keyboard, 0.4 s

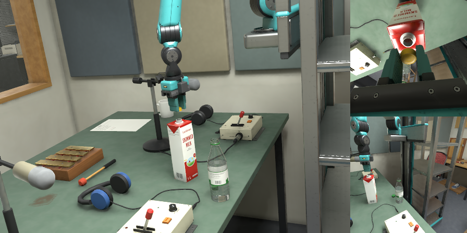R -37 371 1367, 0 100 0, 69 0 72, 26. Camera 653, -4 28 96, 99 13 0

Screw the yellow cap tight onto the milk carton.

> a2 f27 x26
